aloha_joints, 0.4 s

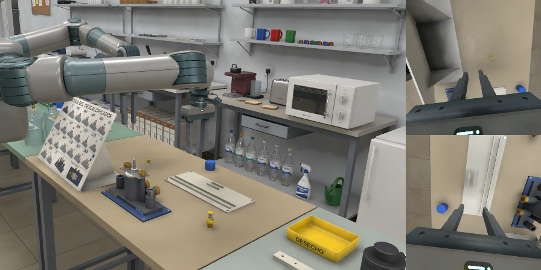R joints 99 39 -109 88 -82 78 -43, 670 -264 134, -2 0 -100, -100 -1 2, 57. L joints 106 16 -104 105 -78 78 -4, 540 -3 201, 0 0 -100, 100 0 0, 32. Torso joints 767. Base. Camera -245 -1275 590, 66 70 -28, 74 -67 5
[1.843, 0.273, -1.807, 1.827, -1.359, 1.354, -0.070, 0.25, 1.727, 0.674, -1.901, 1.536, -1.430, 1.353, -0.754, 0.45, 0.767, 0.000, 0.000, 0.000]

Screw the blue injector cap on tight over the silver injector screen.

[1.843, 0.274, -1.807, 1.828, -1.359, 1.354, -0.069, 0.25, 1.620, 0.402, -1.853, 1.009, -1.393, 1.375, -0.997, 0.45, 0.767, 0.000, 0.000, 0.000]
